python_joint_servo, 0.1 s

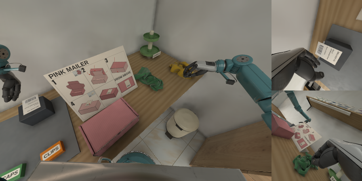R joints 59 48 -38 62 127 -76 -80, 575 -282 167, 14 52 -84, 22 81 54, 0, tips 14 39 124, 21 49 125, 4 49 125. L joints 77 72 -63 71 57 -109 14, 380 617 168, -79 7 -61, -54 -54 65, 24, tips 15 -27 124, 21 -67 126, 4 -66 126. Torso joints 254. Base. Head 2 53. Camera 165 3 540, 61 2 -79, 3 -100 0
right.servo_j([1.037, 0.841, -0.660, 1.091, 2.208, -1.332, -1.403])
right.gripper.move(0.000)
right.move_thumb(0.014, 0.039, 0.124)
right.move_index(0.021, 0.049, 0.125)
right.move_middle(0.004, 0.049, 0.125)
left.servo_j([1.335, 1.249, -1.102, 1.236, 0.998, -1.897, 0.248])
left.gripper.move(0.024)
left.move_thumb(0.015, -0.027, 0.124)
left.move_index(0.021, -0.067, 0.126)
left.move_middle(0.004, -0.066, 0.126)
torso.move(0.254)
base.move(0.000, 0.000, 0.000)
head.move(0.033, 0.917)

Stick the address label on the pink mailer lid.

right.servo_j([1.036, 0.843, -0.659, 1.092, 2.209, -1.333, -1.402])
right.move_thumb(0.016, 0.044, 0.123)
right.move_middle(0.004, 0.050, 0.125)
left.servo_j([1.334, 1.254, -1.101, 1.245, 1.001, -1.897, 0.253])
left.move_thumb(0.015, -0.027, 0.125)
left.move_middle(0.004, -0.067, 0.125)
base.move(0.017, 0.011, -0.057)
